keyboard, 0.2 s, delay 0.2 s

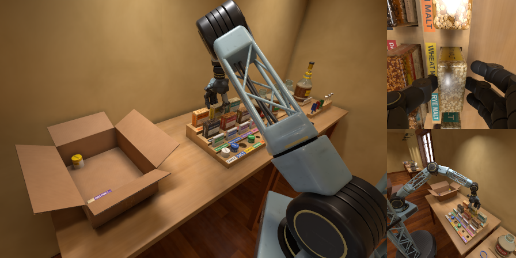R 164 518 1053, 7 100 7, -61 -2 80, 38, tips 0 -32 177, 30 39 178, 0 29 180, -30 39 178. Base. Camera 667, 3 54 84, 100 -5 0

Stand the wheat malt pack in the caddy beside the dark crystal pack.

> z7 thumb 0 -1 0 index 0 1 0 middle 0 1 0 ring 0 1 0
